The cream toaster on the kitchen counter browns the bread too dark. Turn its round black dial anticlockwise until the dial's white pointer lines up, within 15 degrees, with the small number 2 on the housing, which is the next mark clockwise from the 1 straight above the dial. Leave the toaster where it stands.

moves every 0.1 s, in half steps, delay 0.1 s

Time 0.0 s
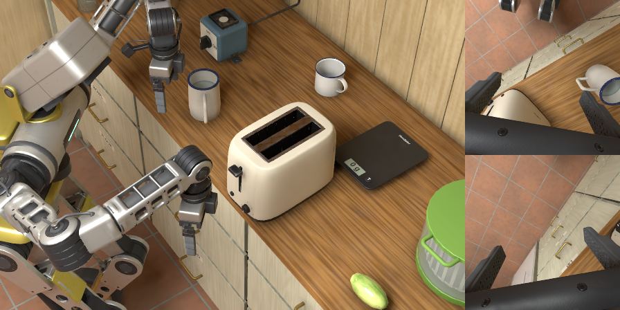C546 R474836509500600500518500598110e416793468 L454816598500600500518500598110e437774667

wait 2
R503506503502504499500
R509514508505508496500
R513522513511514494500
R516530518515520493500
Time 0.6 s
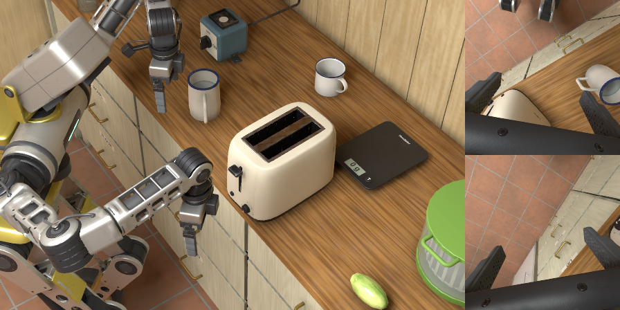C546 R475838510502600503522497597110e416794468 L454816598500600500518500598110e437774667

R521538525518526492500
R526544529522530491500e497516490
R528548533526536489500
R527550537530542490500
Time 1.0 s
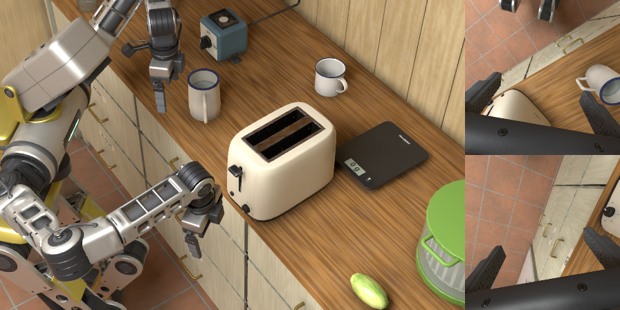C546 R480846515510598516540482590110e416797466 L454816598500600500518500598110e437774667

R526554542535546493500
R527552544542548494500e492532484
R524548547547552497500
R521542546551556502500
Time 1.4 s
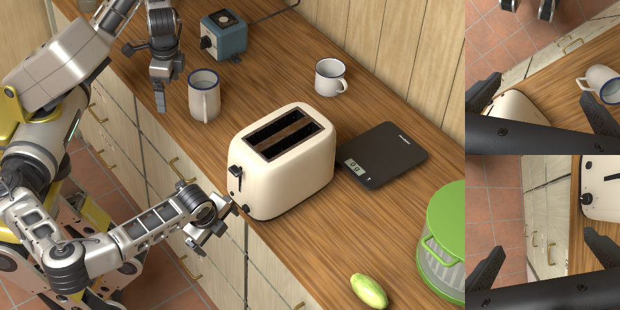C546 R486857524523590537566458562110e415804463 L454816598500600500518500598110e437774667

R517540545554556505500
R516532541559556508500e481536481
R510524537564556510500e480530483
R508516531566556514500e477534482
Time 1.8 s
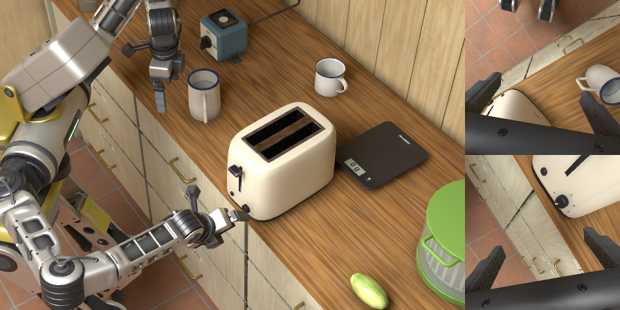C546 R490865534539572558584446509110e412812459 L454816598500600500518500598110e437774667

R504512526568554515500
R502504518569550517500
R497500509569546519500
R494494502569544519500
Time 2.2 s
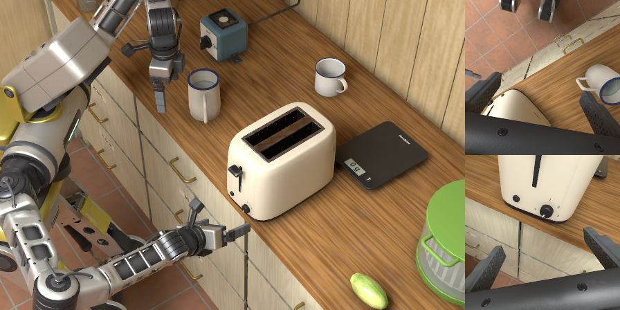C546 R490867539557546568582467454110e408819456 L454816598500600500518500598110e437774667

R492492494567540518500e475528489
R490490489564536515500e478522490
R489488485559532514500e481520494
R488490483555528514500e481520494
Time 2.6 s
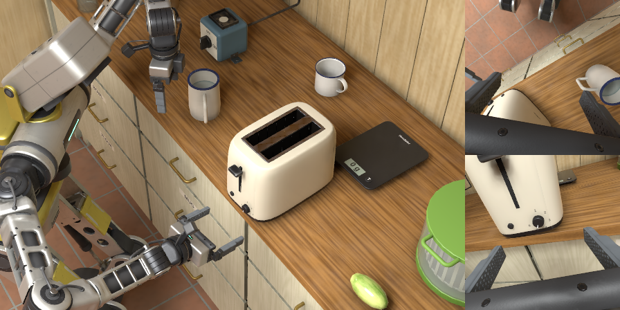C546 R488866537572521566566507425110e403825454 L454816598500600500518500598110e437774667

R489490480550522511500e484516495
R489492480543518509500e486514496
R490492482536516507500e485510494
R491494484527512506500e491504497
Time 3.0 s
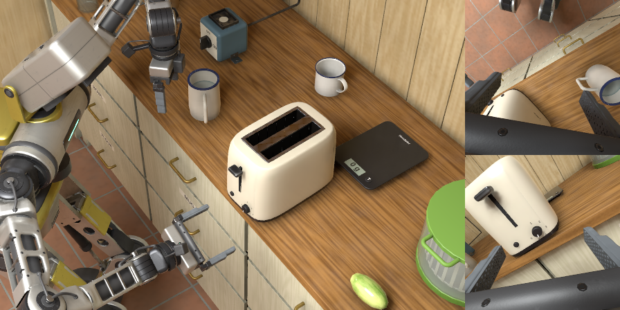C546 R486864533581505558552539424110e399828453 L454816598500600500518500598110e437774667

R492496490520508504500
R496496493511504503500
R499500496504502501500
hold
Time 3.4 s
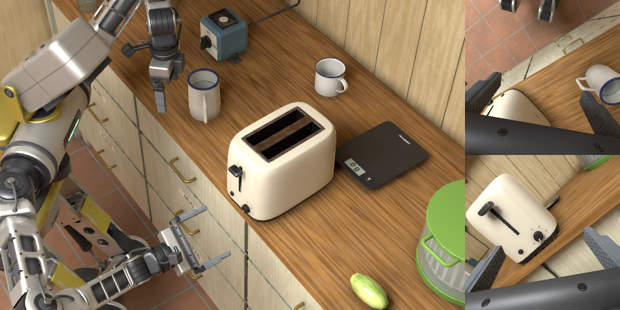C546 R484863531584500554546550427110e397829452 L454816598500600500518500598110e437774667

hold
hold
R512504517506498504460
R525510536511494509460
R538516551514492510460
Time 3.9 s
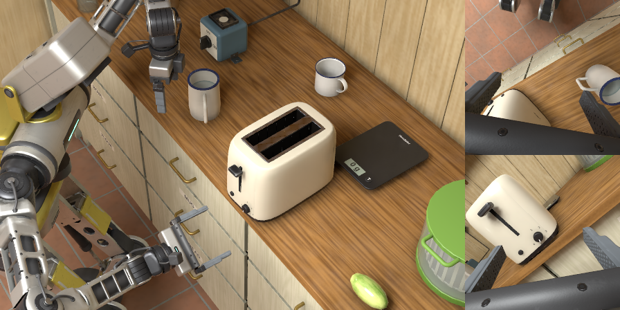C546 R485863532584500554546552428094e398830453 L454816598500600500518500598110e437774667

R544518557514494510471
R547516558514494510500e565514538
R543516553514494510500e556512536
R535510543514494510500
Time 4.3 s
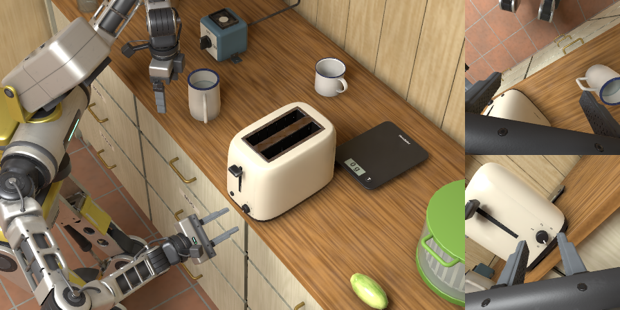C546 R494867543581500558545562436040e411834459 L454816598500600500518500598110e437774667

R528508533514494510500
R520504521508496506500
R513502513503498501500
R508500506
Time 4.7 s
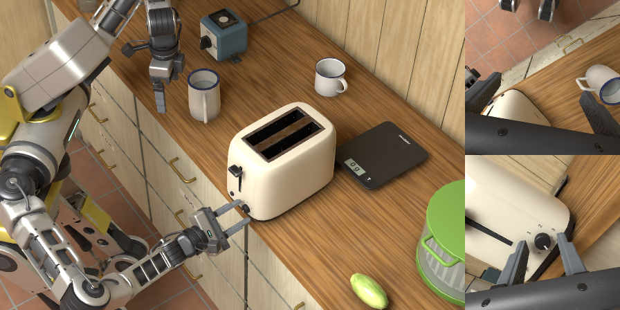C546 R500869551579500562544571444040e419837465 L454816598500600500518500598110e437774667

hold
R501500502
R500500500500500500460
hold
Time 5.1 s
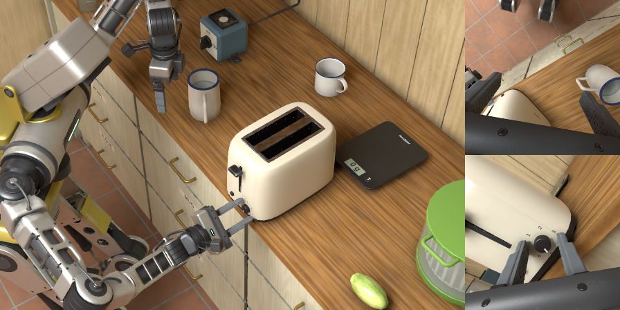C546 R502869552578500562544570444040e420837466 L454816598500600500518500598110e437774667

hold
hold
R500500500497500499500
R500500500483500487500
R500500500463500470500
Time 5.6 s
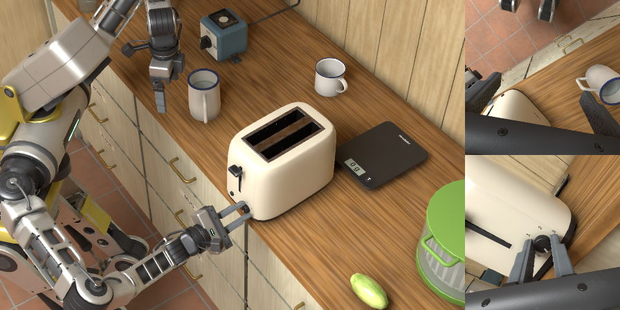C546 R502869552578500562544570444023e420837466 L454816598500600500518500598110e437774667

R500500500440500452500e515476508
R500500500421500440500
R500500500412500432500
R500500500412500430500
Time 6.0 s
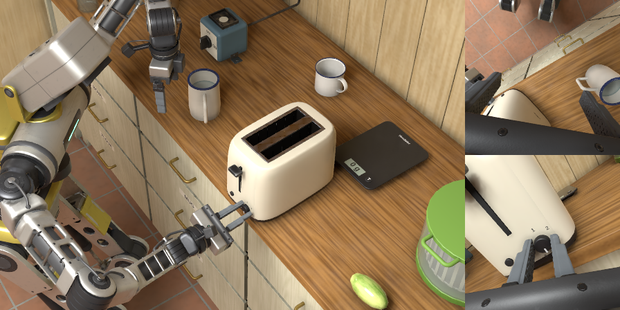C546 R501869552578500562558535427023e422832467 L454816598500600500518500598110e437774667

R502500499412500430500e516472511
R502500499412500430500e511484509
R502500499412500430500e506492504
R501500497412500430500e500500500
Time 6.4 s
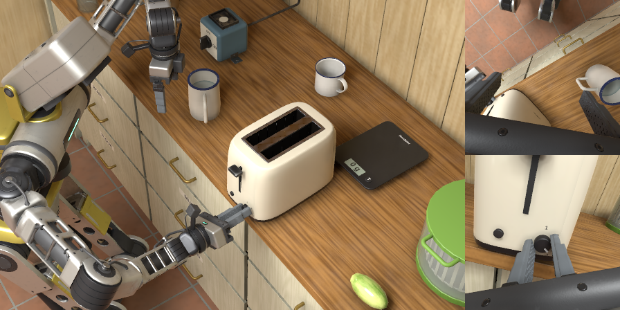C546 R501869552578500562555455430023e425828469 L454816598500600500518500598110e437774667

R501500497412500430500e497502497
R501500497412500432500
R501500497417502435500e503498503
R501500497426502442500e497502497
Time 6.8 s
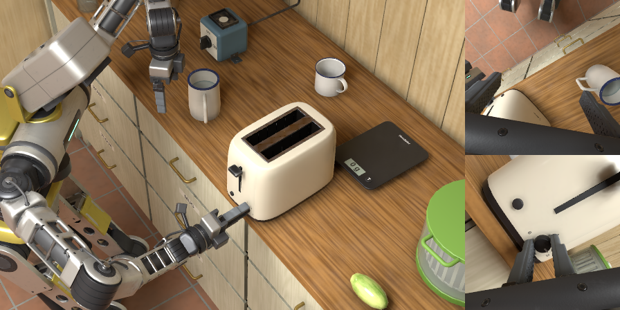C546 R501869552578500562511402486023e425827469 L454816598500600500518500598110e437774667

R501498497455500464500
R501498497483500487500
hold
hold
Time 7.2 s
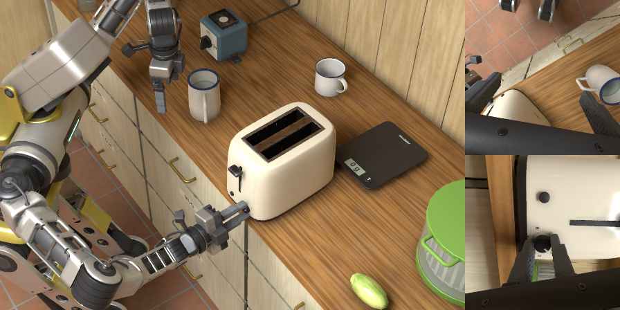C546 R501869552578500562484404521023e425827469 L454816598500600500518500598110e437774667

R501498497500502500511
hold
hold
hold
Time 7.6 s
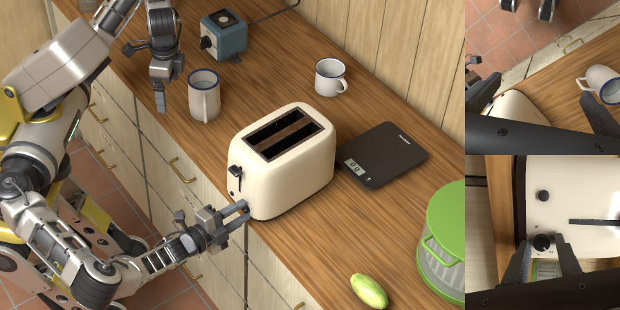C546 R502868552579500562483404521034e425827469 L454816598500600500518500598110e437774667

R497500499
R486500488
R468502475
R446500459e443514455
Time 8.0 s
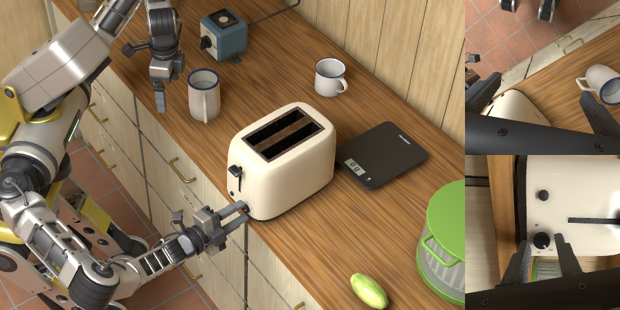C546 R499869550579500562484404521034e424827468 L454816598500600500518500598110e437774667

R432500447500500500516
R426500442
R434500448502498499500e415508454
R460500469e440512471
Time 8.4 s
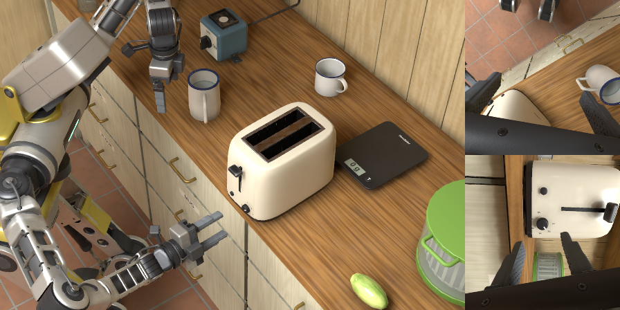C546 R487869540579500561484404521050e409828457 L454816598500600500518500598110e437774667

R486500488
hold
R501500502
hold
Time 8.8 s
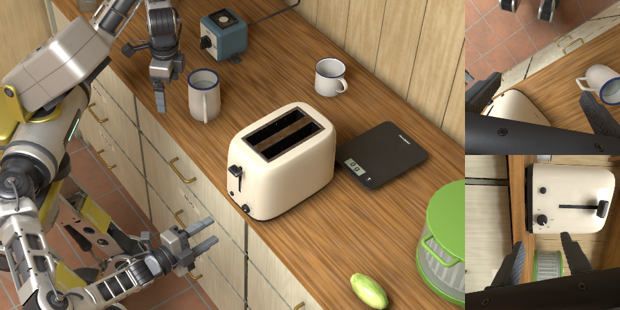C546 R482869536578500562484403520050e402830454 L454816598500600500518500598110e437774667

hold
hold
hold
hold
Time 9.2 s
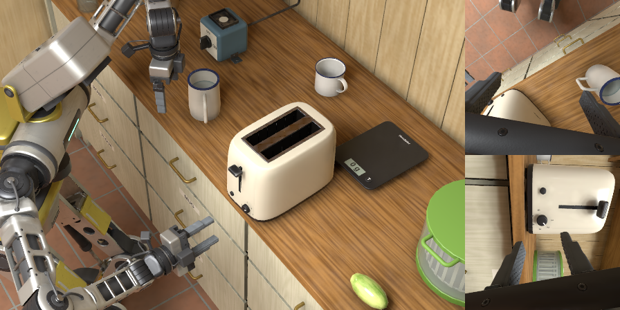C546 R482869536578500562484403520050e402830454 L454816598500600500518500598110e437774667

hold
hold
hold
hold
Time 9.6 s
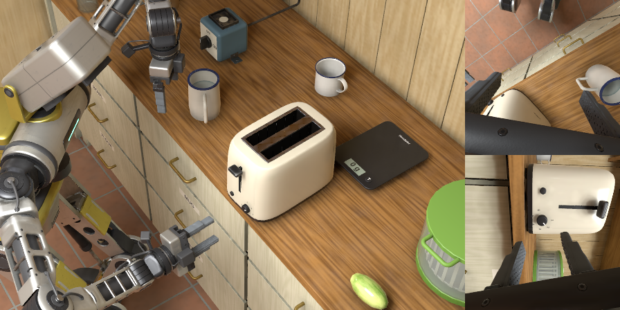C546 R482869536578500562484403520050e402830454 L454816598500600500518500598110e437774667

done
